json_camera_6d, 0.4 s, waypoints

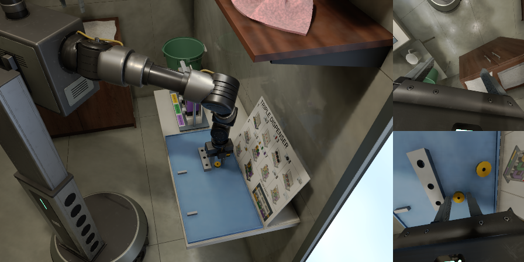R 92 136 1354, -1 70 72, 97 -16 17, 36. L -599 -600 1514, -1 69 72, -88 -34 32, 110. Camera 1941, 1 -69 -72
{"right": {"position": [0.092, 0.136, 1.354], "rotation": [-0.229, -0.702, 0.674, 0.973, -0.156, 0.168], "gripper": 0.036}, "left": {"position": [-0.599, -0.600, 1.514], "rotation": [-0.469, 0.632, -0.617, -0.883, -0.344, 0.318], "gripper": 0.110}}

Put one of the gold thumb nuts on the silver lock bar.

{"right": {"position": [0.092, 0.142, 1.361], "rotation": [-0.229, -0.702, 0.675, 0.973, -0.156, 0.168], "gripper": 0.036}, "left": {"position": [-0.599, -0.600, 1.514], "rotation": [-0.468, 0.632, -0.618, -0.884, -0.344, 0.318], "gripper": 0.110}}
